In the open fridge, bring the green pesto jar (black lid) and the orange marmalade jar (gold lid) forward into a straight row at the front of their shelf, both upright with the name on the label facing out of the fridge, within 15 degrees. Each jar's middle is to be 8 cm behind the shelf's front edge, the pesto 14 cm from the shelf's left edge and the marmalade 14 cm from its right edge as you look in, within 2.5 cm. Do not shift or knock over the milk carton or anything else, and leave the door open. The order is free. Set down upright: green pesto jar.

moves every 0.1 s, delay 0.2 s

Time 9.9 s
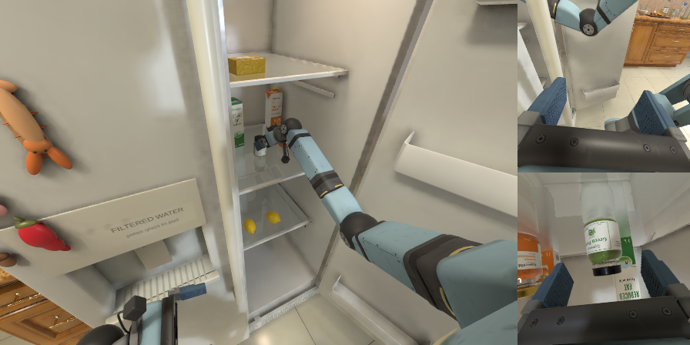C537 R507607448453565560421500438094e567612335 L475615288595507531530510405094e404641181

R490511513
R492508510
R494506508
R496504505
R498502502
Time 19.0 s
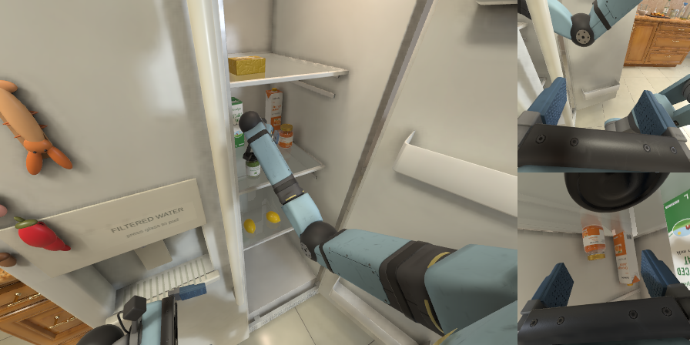C537 R508592437529564571407500538094e540614328 L475615288595507531530510405094e405641181

R525505540501511499500
R525508539501510500500
R522509533501508500500
R516508524501505500500
R509504513
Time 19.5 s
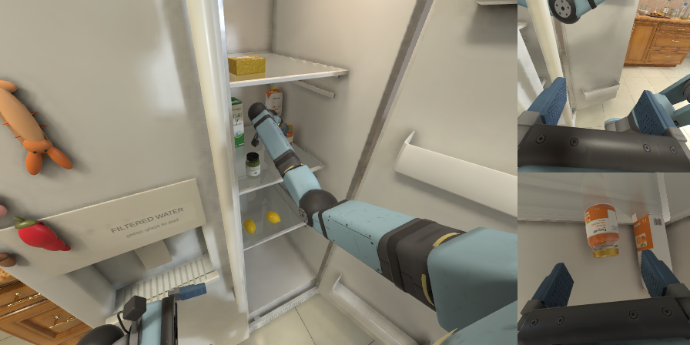C537 R521594459545562564418500557094e539597342 L475615288595507531530510405094e404641181

hold
hold
hold
R504506506
R508511512
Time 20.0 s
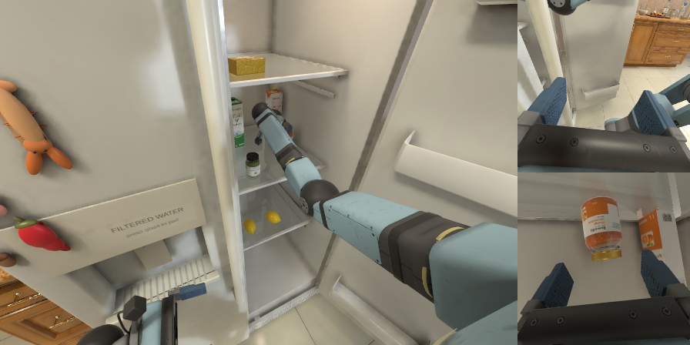C537 R525596464547562563420500560094e540592345 L475615288595507531530510405094e404641181

R511514516
R512517517500500500500
R512517518
R512516517
R510513514
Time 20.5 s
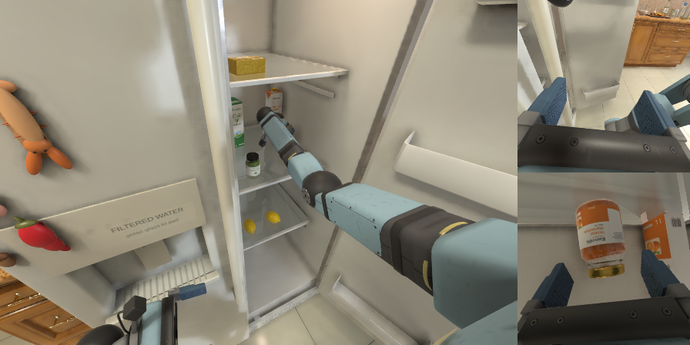C537 R530603472547562563420500560094e541587348 L475615288595507531530510405094e404641181

R508510510
R505506507500500500500
R503504505
R502502503
hold
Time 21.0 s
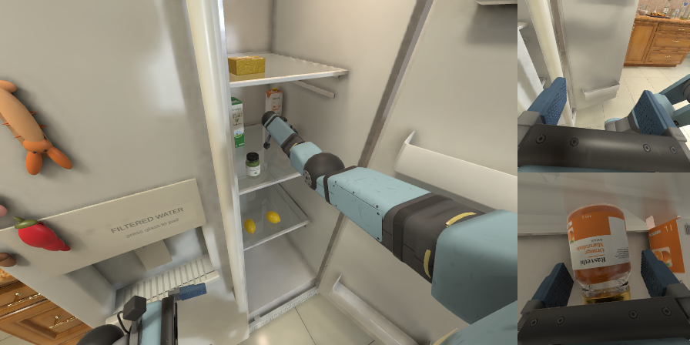C537 R534609478547562563420500560094e541576353 L475615288595507531530510405094e404641181

hold
R499500500500500500460
R499500500500500500460
R500500500500500500460
R500500500500500500460
R500500500500500500490
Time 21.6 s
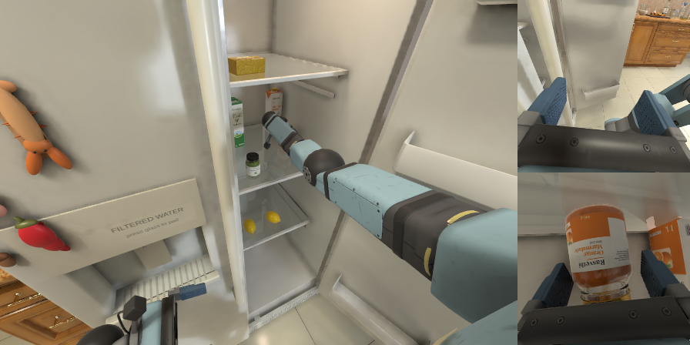C537 R535609478547562563420500560084e541573354 L475615288595507531530510405094e404641181

R500500500500500500490
R500500500500500500490
R500497500
R500493500
R500489500
R500487499
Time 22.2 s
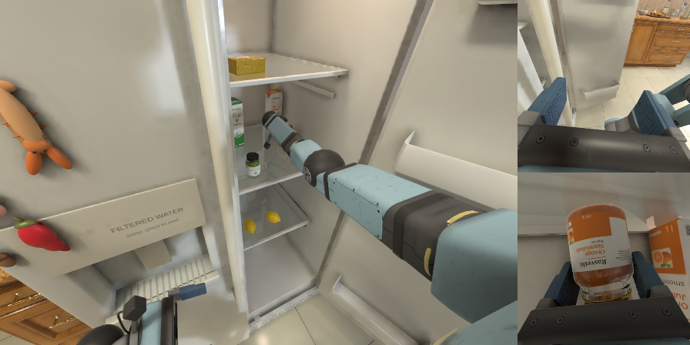C537 R535609478547562563420500560071e541574353 L475615288595507531530510405094e404641181

R500490498
hold
hold
R498498494501496500500
R497497486501491500500
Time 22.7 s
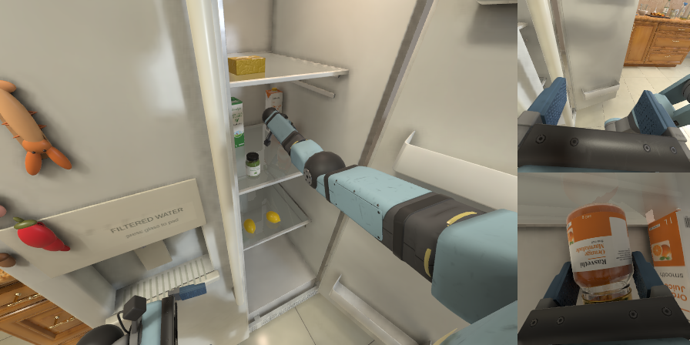C537 R535605478547562563420500560071e541575353 L475615288595507531530510405094e404641181

R498499478500487500500
R499498474500484499500
R498498471501483499500e523546475
R498498469501484500500
R497499466500484500500
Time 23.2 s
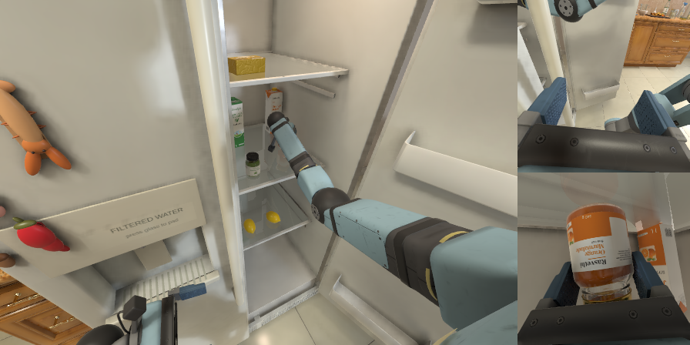C537 R533605468532562572409500541071e548597343 L475615287595507531530510405094e404641181

R498499464500483500500
R498498462501483500500
R498498462501484500500
R499500465500487499500
R500501470500490499500
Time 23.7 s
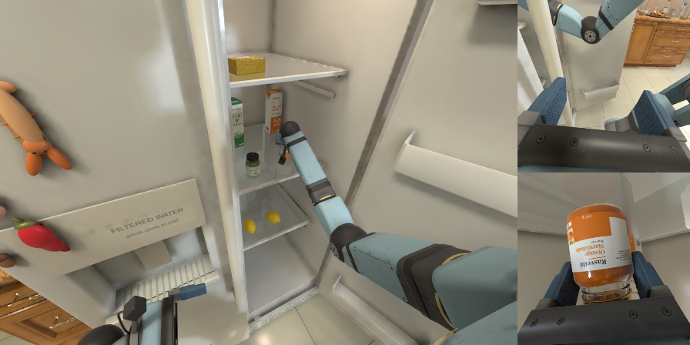C537 R532605448507562578400500510071e560618329 L475615288595507531530510405094e404641181

R500504481500493500500
R500506491
R500507497
R499506499
hold
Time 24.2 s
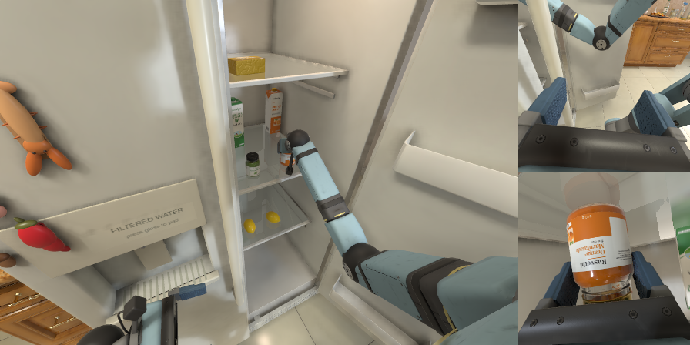C537 R532608437497562578400500496071e568626319 L475615288595507531530510405094e404641181

hold
R500500500500500500523
hold
hold
hold
R500500499
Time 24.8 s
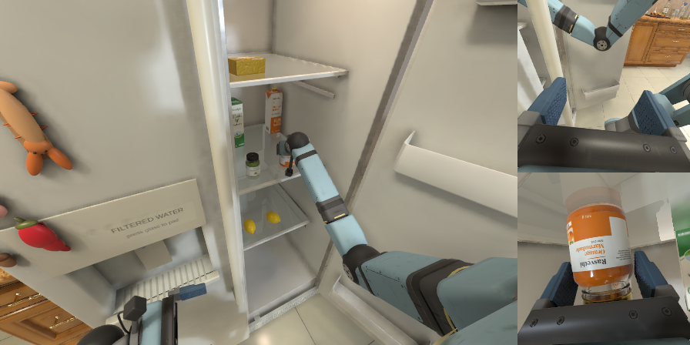C537 R532609437497562579400500496088e568626319 L475615288595507531530510405094e404641181

R500496493
R501490486
R501484480
R501482477500499500500
R500482474500497500500
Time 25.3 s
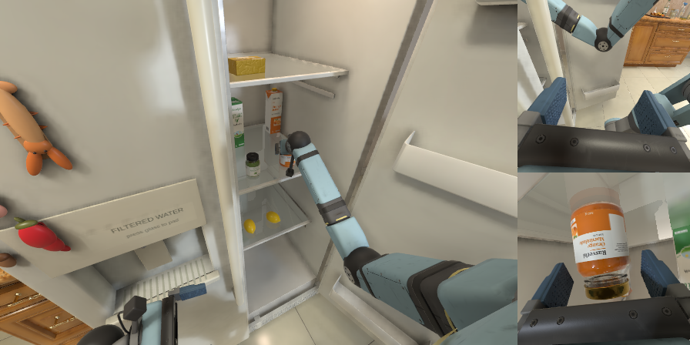C537 R532606433497562579400500496094e569627318 L475616288595507531530510405094e404641181

R500483472500495500500
R498485469499491500500
R496488467499487500500
R495491467499485500500
R494494468498484500500
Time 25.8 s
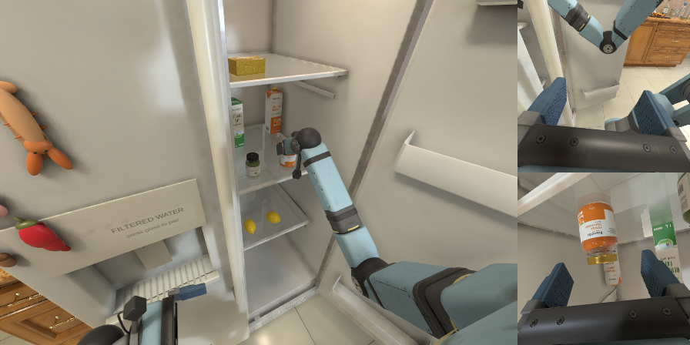C537 R531597417488562578401500485094e573630313 L475615288595507531530510405094e405641181

R492497470498484500500
R492500473499485499500
R493502478499487499500
R494502484499490500500
R496502492499494500500
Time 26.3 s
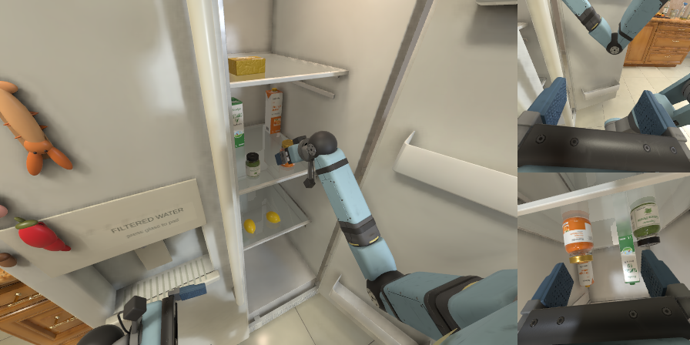C537 R527594400468564570409501458094e581633306 L475615288595507531530510405094e404641181

R499501498
hold
R500500500
hold
hold
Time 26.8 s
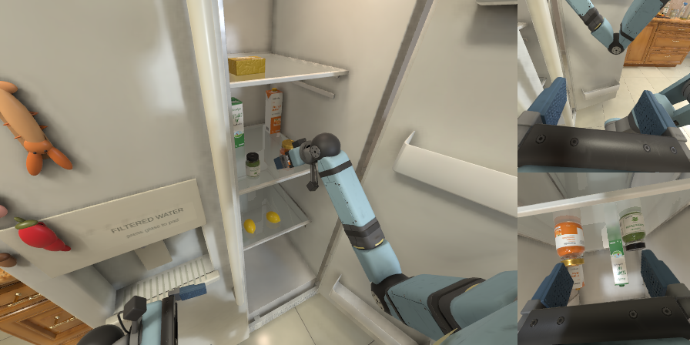C537 R526595397463565567413500451094e584633305 L475615288595507531530510405094e404641181

hold
hold
hold
hold
hold
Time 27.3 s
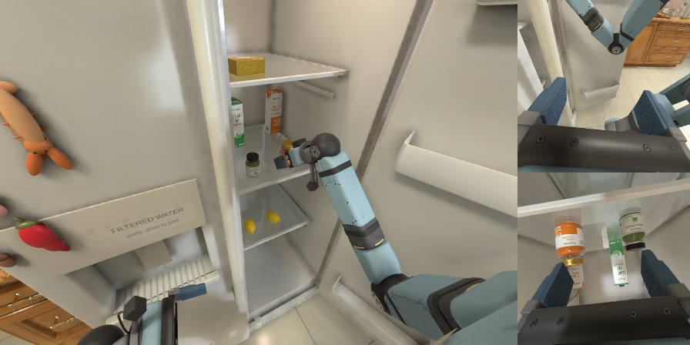C537 R526595397463565567413500451094e584633305 L475615288595507531530510405094e404641181

done
